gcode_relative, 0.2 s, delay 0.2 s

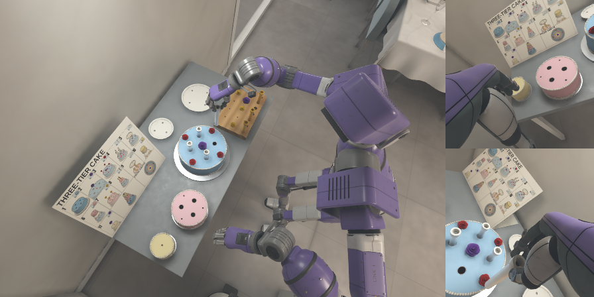R 537 -149 1016, 0 0 -100, 93 37 0, 15, tips 15 31 124, 25 60 125, 6 62 125, -10 43 56. L 372 341 982, 0 0 -100, -100 0 0, 96, tips 15 12 123, 21 -106 124, 4 -106 125, -13 -107 122. Base. Camera 464 466 1901, 1 -44 -90, -98 -20 8

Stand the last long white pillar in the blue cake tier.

T1 G91 G1 X-4.0 Y17.0 Z-14.9 A-0.1 B-0.4 C0.7 S0.6
T1 M100 (thumb) 1.1 0.1 0.2
